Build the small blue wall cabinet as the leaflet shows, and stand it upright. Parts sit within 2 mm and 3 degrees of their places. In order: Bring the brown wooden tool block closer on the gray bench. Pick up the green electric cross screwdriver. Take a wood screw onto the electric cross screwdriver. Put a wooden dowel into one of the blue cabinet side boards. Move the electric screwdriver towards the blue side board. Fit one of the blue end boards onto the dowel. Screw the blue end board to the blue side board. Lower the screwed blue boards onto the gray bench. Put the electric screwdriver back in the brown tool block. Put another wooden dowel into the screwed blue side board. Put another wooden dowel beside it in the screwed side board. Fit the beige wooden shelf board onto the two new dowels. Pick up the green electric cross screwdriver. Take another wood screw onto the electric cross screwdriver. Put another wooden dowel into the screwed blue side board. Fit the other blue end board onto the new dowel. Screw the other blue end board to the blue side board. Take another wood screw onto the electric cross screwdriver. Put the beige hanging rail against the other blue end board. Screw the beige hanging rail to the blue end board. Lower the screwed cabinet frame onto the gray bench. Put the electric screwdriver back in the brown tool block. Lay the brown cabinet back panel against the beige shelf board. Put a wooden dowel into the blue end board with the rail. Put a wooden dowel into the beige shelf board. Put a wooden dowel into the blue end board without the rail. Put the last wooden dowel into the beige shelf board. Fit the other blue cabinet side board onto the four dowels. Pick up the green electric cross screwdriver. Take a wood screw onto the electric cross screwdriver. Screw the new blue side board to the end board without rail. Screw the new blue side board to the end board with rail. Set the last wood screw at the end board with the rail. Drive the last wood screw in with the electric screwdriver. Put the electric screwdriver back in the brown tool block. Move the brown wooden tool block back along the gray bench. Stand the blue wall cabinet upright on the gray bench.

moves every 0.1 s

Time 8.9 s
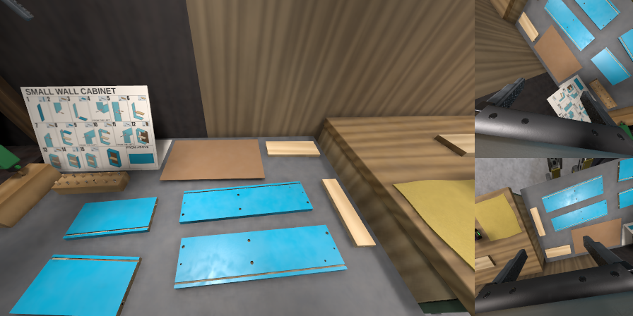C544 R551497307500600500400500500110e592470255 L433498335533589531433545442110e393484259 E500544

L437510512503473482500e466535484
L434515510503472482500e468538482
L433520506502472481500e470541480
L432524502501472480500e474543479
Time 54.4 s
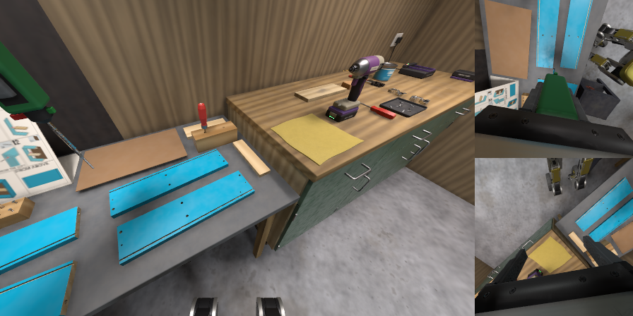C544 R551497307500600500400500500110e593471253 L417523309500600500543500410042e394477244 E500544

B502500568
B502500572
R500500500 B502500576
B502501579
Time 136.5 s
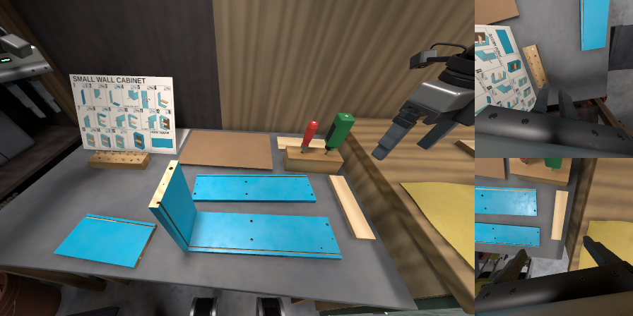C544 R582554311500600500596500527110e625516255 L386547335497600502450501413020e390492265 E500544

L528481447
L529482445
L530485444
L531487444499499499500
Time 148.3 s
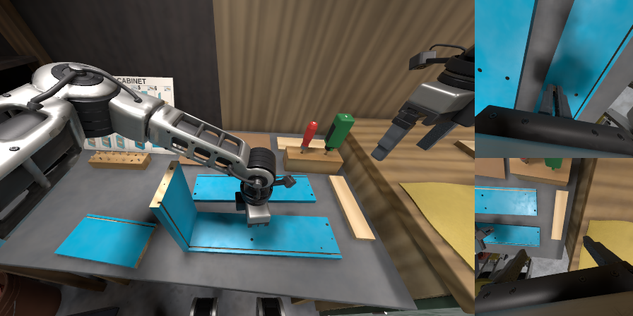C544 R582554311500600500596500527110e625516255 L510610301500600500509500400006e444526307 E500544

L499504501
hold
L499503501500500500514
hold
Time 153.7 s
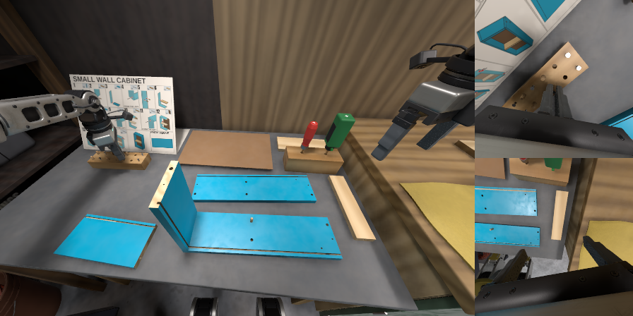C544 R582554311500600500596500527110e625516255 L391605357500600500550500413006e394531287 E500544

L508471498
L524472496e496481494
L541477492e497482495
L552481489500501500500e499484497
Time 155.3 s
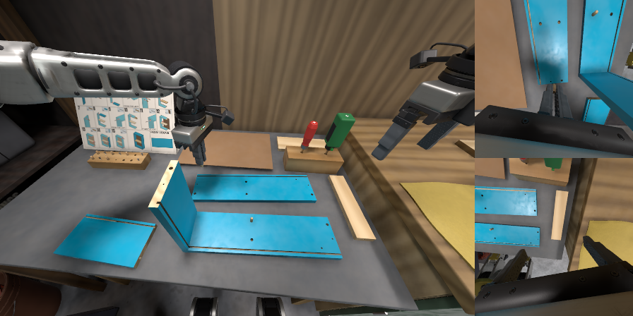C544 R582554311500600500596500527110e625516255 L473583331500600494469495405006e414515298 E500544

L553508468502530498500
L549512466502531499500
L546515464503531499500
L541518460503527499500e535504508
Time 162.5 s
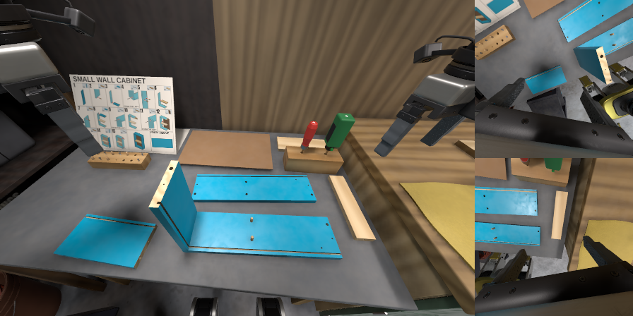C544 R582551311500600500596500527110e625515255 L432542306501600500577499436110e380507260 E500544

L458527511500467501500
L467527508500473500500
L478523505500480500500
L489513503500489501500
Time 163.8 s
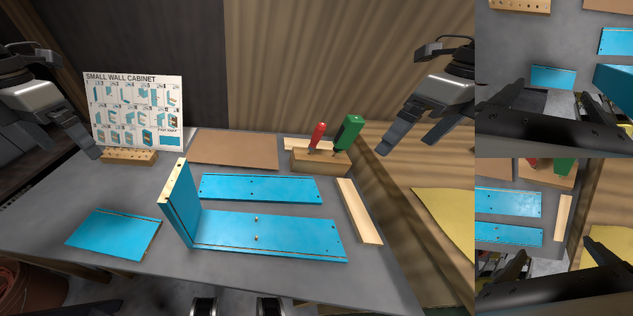C544 R582551311500600500596500527110e624515257 L417554310500600500597500475110e374516251 E500544

R499500500 B496500544
B495500551
B495500558
B495499564
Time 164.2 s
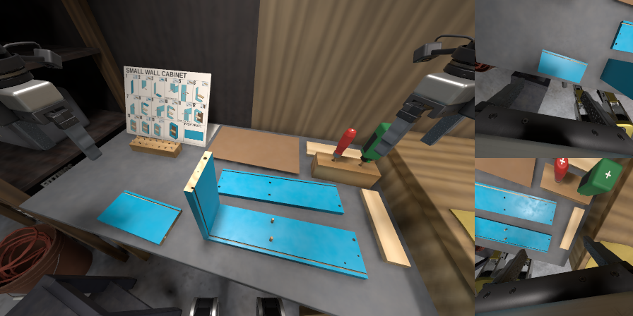C544 R582551311500600500596500527110e624515258 L417554309500600500597500475110e374516250 E500544

R500500501 B494499569
B494500573
L499500499 B493500577
R499500500 B493500580
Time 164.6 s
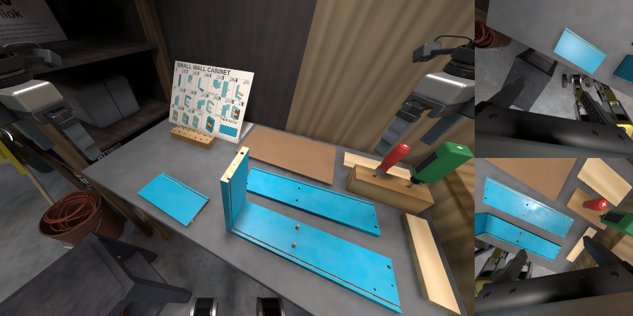C544 R582551311500600500596500527110e625515255 L417554309500600500597500475110e375516253 E500544

B493499582
B493499584
B493499584
B493500583
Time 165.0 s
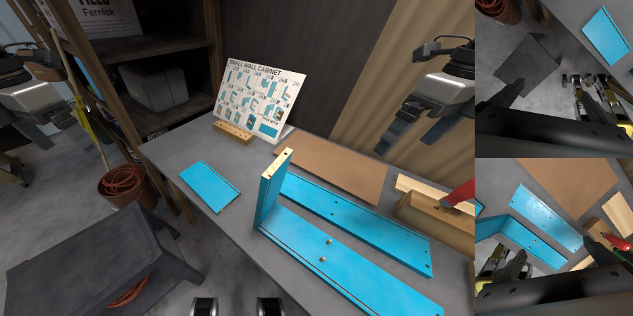C544 R582551311500600500596500527110e625515256 L417554309500600500597500475110e374516253 E500544

B493500582
B493500580
B493499576
B494499572
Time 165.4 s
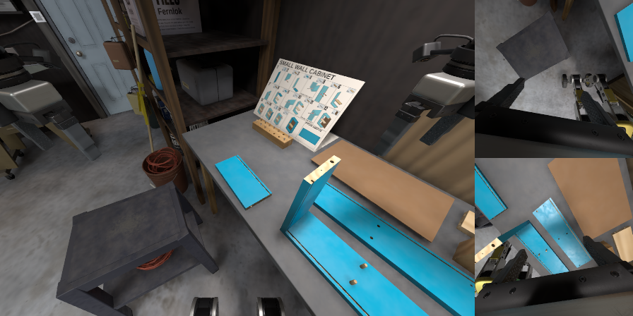C544 R582551311500600500596500527110e625515256 L417554309500600500597500475110e375516253 E500544

B494499567
B495500562
B495500556
B496500550
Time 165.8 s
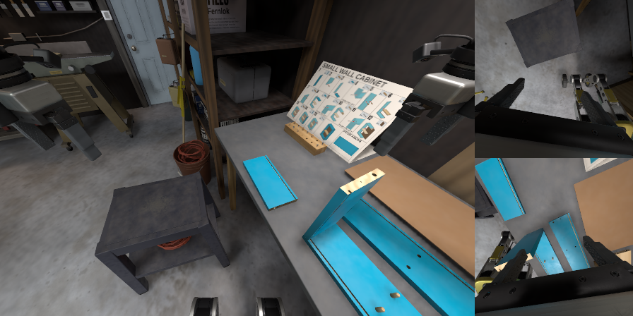C544 R582551311500600500596500527110e624515258 L417554309500600500597500475110e374516250 E500544

R501500500 L501500501 B496500542
B497500534
B498500526
R501500499 B499500519
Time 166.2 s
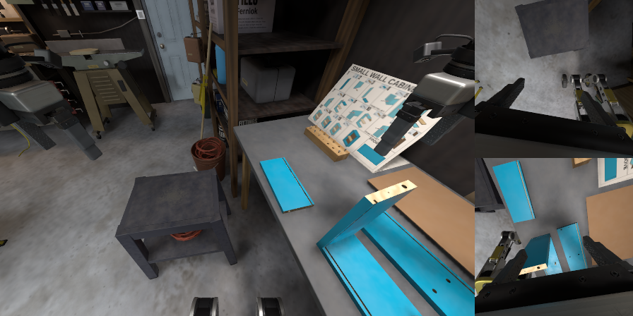C544 R582551311500600500596500527110e625515256 L417554309500600500597500475110e375516253 E500544

B499500510
L501500500
hold
hold
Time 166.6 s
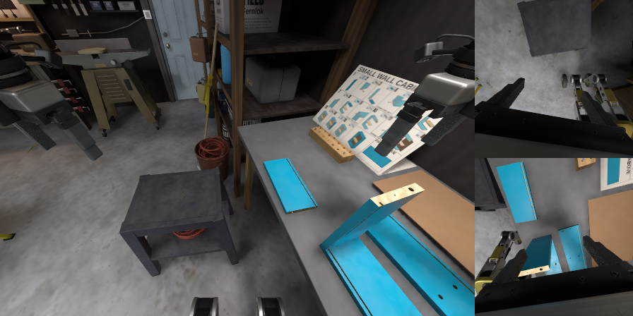C544 R582551311500600500596500527110e625515255 L417554309500600500597500475110e375516253 E500544

hold
hold
R512503506501503500500
R525507512503508500500
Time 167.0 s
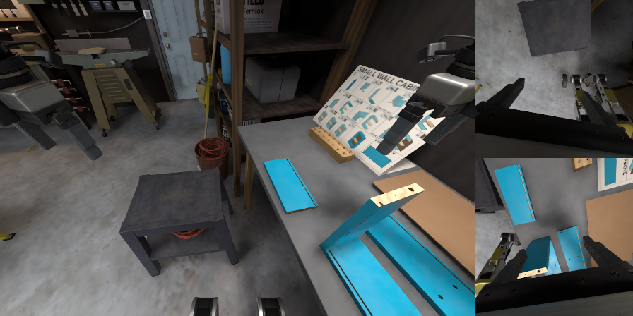C544 R586552312500600501597500523110e625515255 L417554309500600500597500475110e375516253 E500544

R539510518506518501500
R549511522509526501500
R553511522510531500500
R553509519511533499500
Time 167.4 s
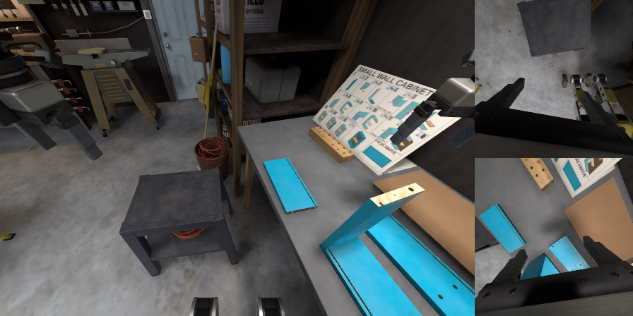C544 R606557321502599513599500485110e628522249 L417554309500600500597500475110e375516253 E500544

R552507515511534497500
R552506511511534495500
R551506507510534494500
R549505504510534493500
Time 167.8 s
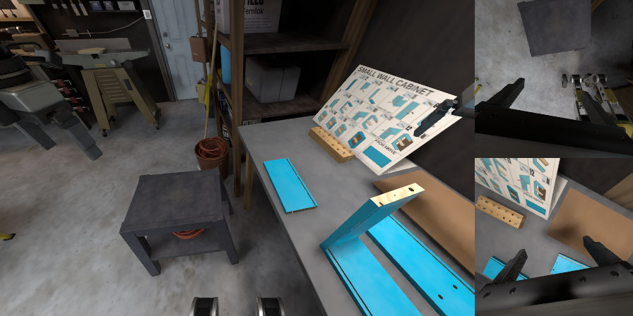C544 R628560325518596523579500439110e629526244 L417554309500600500597500475110e375516253 E500544

R548505499509534492500
R546505495508533491500
R544506490506533490500
R542507487505533489500
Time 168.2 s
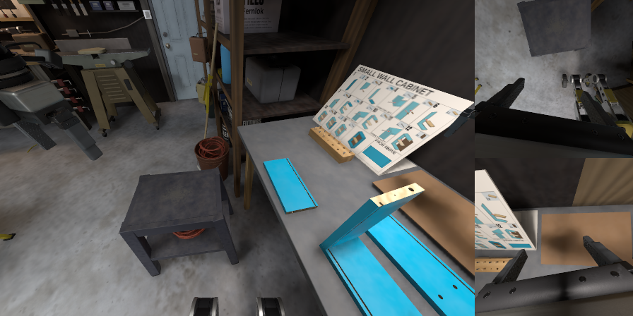C544 R647562322541589518540500408110e629528242 L417554309500600500597500475110e375516253 E500544

R541508482503534489500
R539509478502534489500
R536511473501533489500
R533513469499533489500e499498505
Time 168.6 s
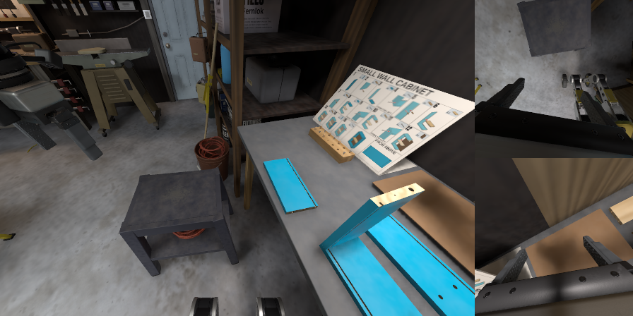C544 R664567312559581495491500400110e629529243 L417554309500600500597500475110e375516253 E500544

R530515465498533489500e498497507
R527518462497533489500e498499507
R525521457495533489500e498501509
R522523454494533490500e498501511
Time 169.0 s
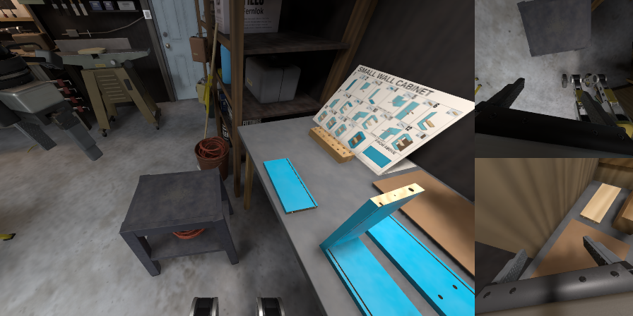C544 R675575295560570460445500417110e629528246 L417554309500600500597500475110e375516253 E500544

R518528450493533491500
R515531447492533493500
R512534446492532494500
R510536447492530495500
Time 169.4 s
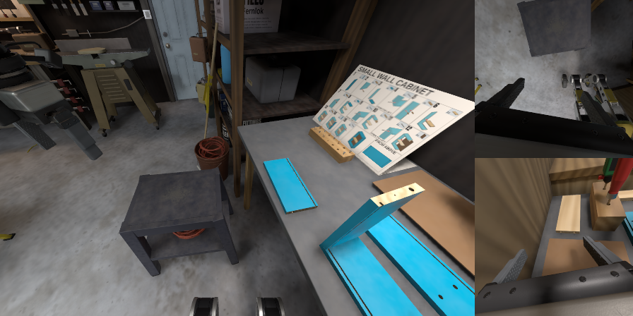C544 R682588272539557428412500452110e628530252 L417553309500600500597500475110e375516253 E500544

R507538447492525496500
R505538450494520497500
R504532460497512499500
R503524472499505500500
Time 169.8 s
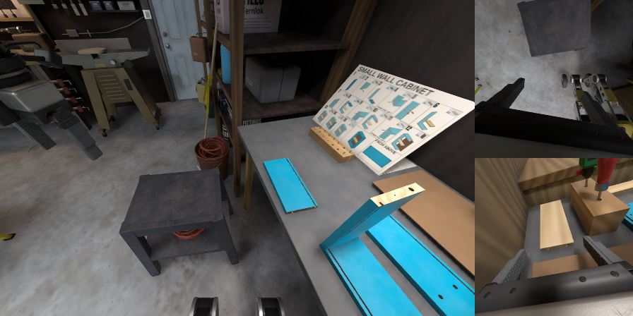C544 R684603253521550416403500476110e625539258 L417553309500600500597500475110e375516253 E500544

R502512485
R501504495
hold
hold
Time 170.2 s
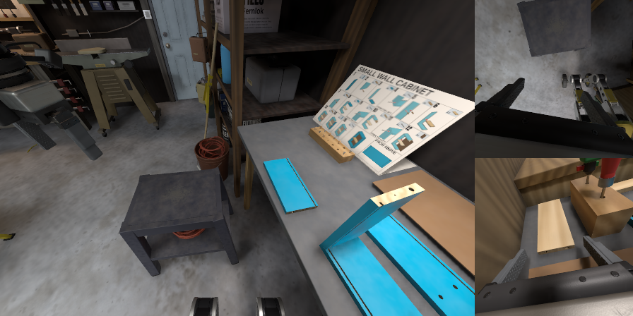C544 R684605250521550416403500476110e626541257 L417554309500600500597500475110e375516253 E500544

hold
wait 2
R501503499
R501508497
R502513494
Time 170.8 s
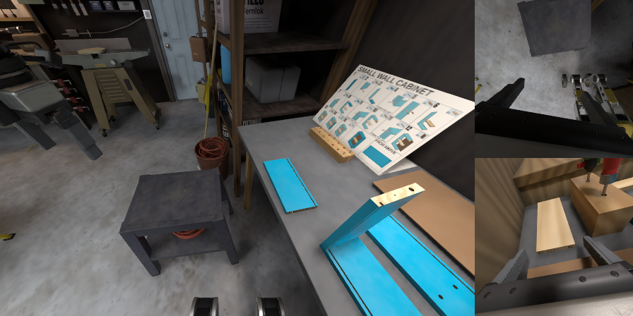C544 R685607250521550416403500476110e625542257 L417554309500600500597500475110e375516253 E500544

R503515491
R502513489
R502510489
R503506490
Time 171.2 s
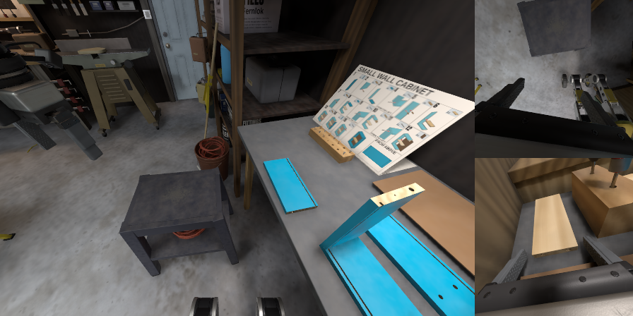C544 R686612246521550416403500476110e625545257 L417554309500600500597500475110e375516253 E500544

R502504493
hold
hold
hold
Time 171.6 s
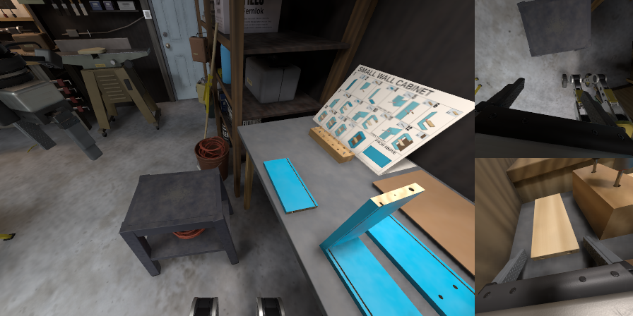C544 R686613244521550416403500476110e625546256 L417554309500600500597500475110e375516253 E500544

R500500500500500500460
R500500500500500500460
R500500500500500500460
R500500500500500500490
R500500500500500500490
R500500500500500500490
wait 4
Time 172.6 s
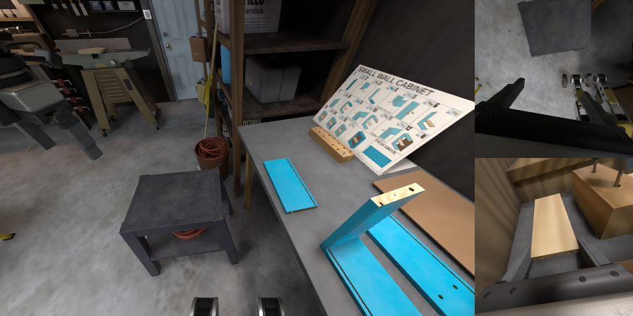C544 R686613244521550416403500476087e625546256 L417554309500600500597500475110e375516253 E500544

R501493499504500501500
R501484498509500502500
R501473494515500504500
R501465491520500505500
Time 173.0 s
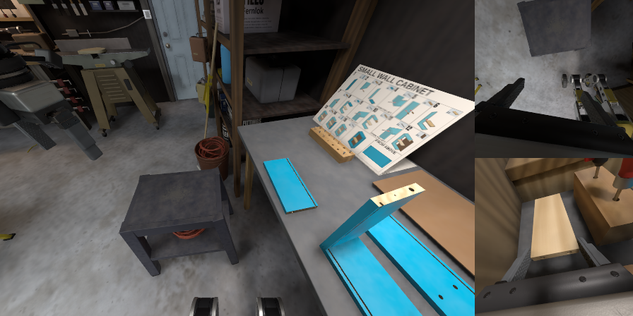C544 R687605243519564425403500475087e629537245 L417554309500600500597500475110e375516253 E500544

R502462487523501506500
R503462484523501506500e497493437
R505463481523501506500
R505464478523501506500
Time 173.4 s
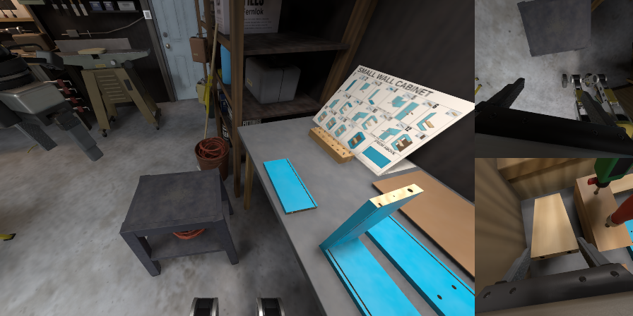C544 R688591237513584448403500476087e628533217 L417554309500600500597500475110e375516253 E500544

R506467475523500506500
R506469472523500506500
R507472470523500506500
R507476469522500506500
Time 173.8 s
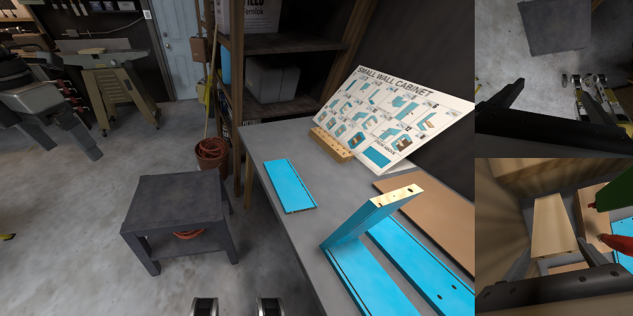C544 R691578226505598480403500476087e624534204 L417554309500600500597500475110e375516253 E500544

R506482474518500505500
R505488481512501503500
R503495491506501502500
hold
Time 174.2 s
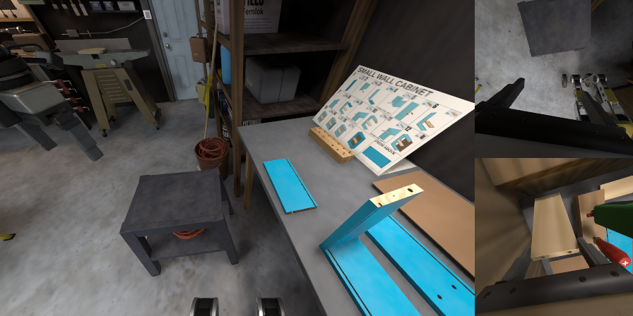C544 R693572217500600500403500476087e624532202 L417554309500600500597500475110e375516253 E500544

hold
R500500500
hold
hold
R500498501
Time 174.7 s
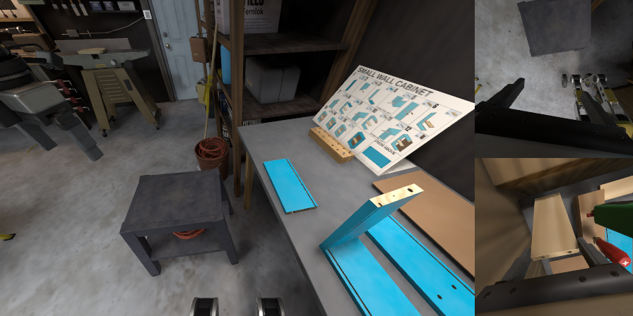C544 R693572217500600500403500476087e624532202 L417554309500600500597500475110e375516253 E500544

R500496503
R500492505500501500500
R499489506500502500500
R499485508500503500500e501490504
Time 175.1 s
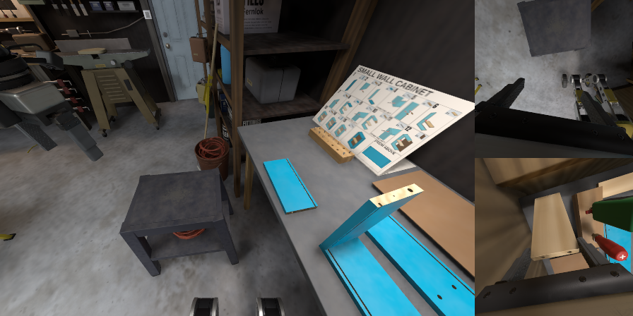C544 R692569219500600500402500478087e624531204 L417554309500600500597500475110e374516253 E500544

R500483510499503500500e500488505
R499481511499503499500e502488505
R498479512500503499500e502487505
R497477513500503500500e502486508
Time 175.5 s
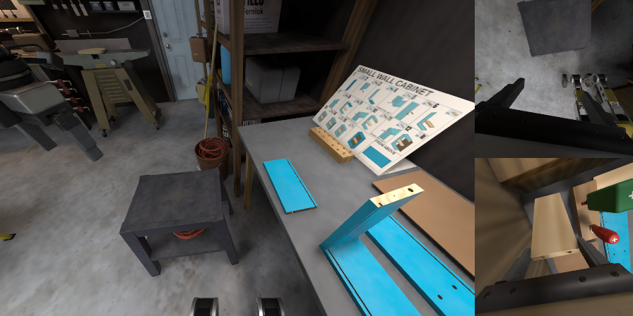C544 R692561223500600500402500482087e625525206 L417554309500600500597500475110e374516253 E500544

R496475515500503500500e501485508
R495474517500503500500e500484508
R493472517500503500500e500484508
R492471519500503500500e500482509
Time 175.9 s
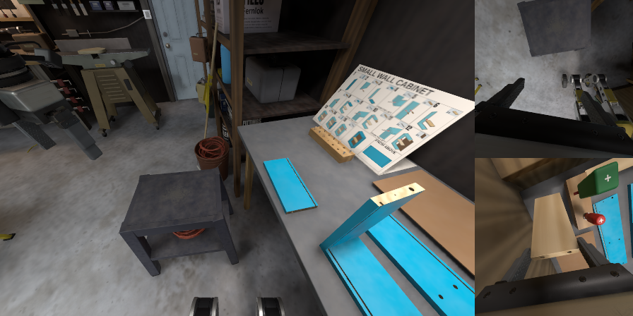C544 R690549231500600500401500487087e625518209 L417553309500600500597500475110e375516253 E500544

R490471520e499482508
R488470522500502500500e498481508
R485467524500502500500e497480509
R483466525500502500500e495477509
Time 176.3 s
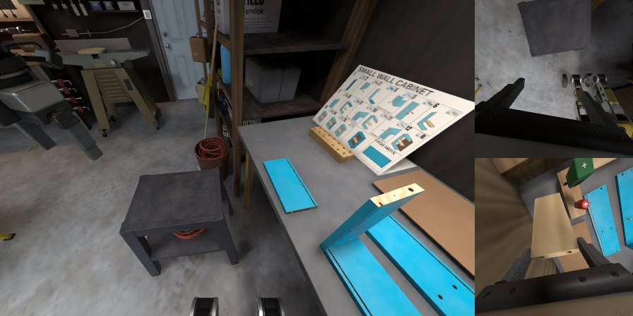C544 R685536240500600500400500490087e624510213 L417554309500600500597500475110e375516253 E500544

R480467527e493475508
R475465530e490472507
R468461535e487468509
R456457543e482462510
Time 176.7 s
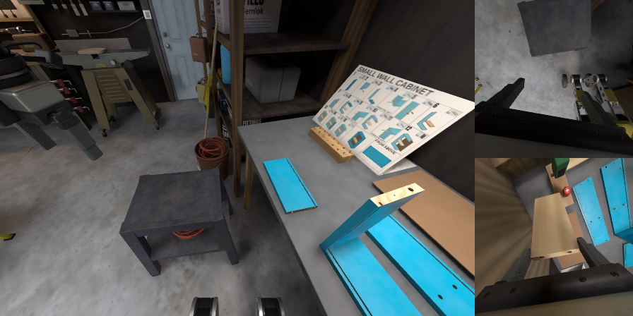C544 R674521253500600500400500492087e620498217 L417554309500600500597500475110e374516253 E500544

R438453555500498499500e476458511
R420456562500497500500e474461512
R412468558500496500500e479471510
R417481546500495500500e487483508
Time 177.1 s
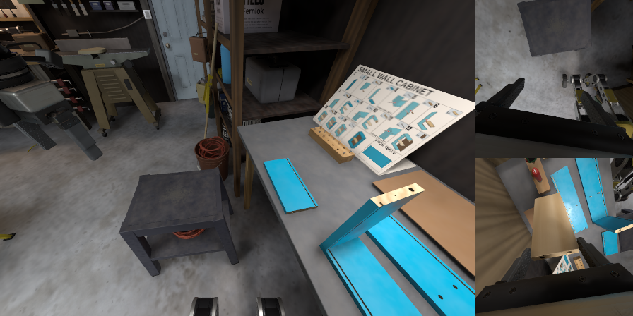C544 R643504277501600499401501488087e611482222 L417554309500600500597500475110e375516253 E500544

R425491534501495501500e494492507
R429499527501496501500e495494506
R431504521500497500500e494493505
R435508515500497500500e495494505
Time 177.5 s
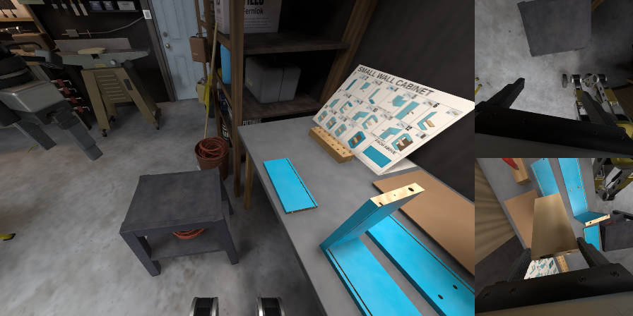C544 R611503290501600500402501482087e608479225 L417554309500600500597500475110e375516253 E500544

R442511509500497501500e497497505
R449512504500497501500e499498504
R455512501e500499504
R461512499501498500500e500500504
